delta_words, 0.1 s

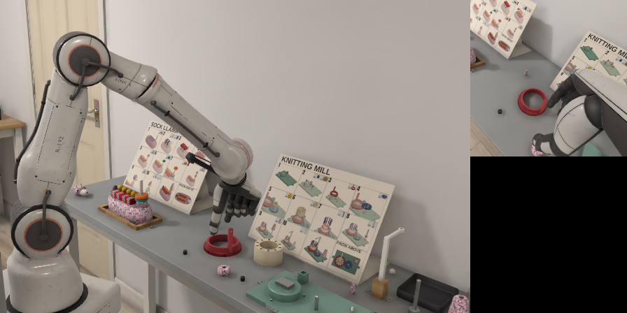R -18 583 1295, -24 96 12, 43 -1 90, 41, tips 21 24 177, 21 110 178, 9 62 105, -14 57 94, -31 56 85. Base. Camera 1552, 1 29 96, 100 -3 0

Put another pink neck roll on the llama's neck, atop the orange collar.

R right 12 down 42 near 25 tipnear 1 ccw 5 tipleft 1 open 1t500500500i500500500m500500500r500500500l500500500 B500500500
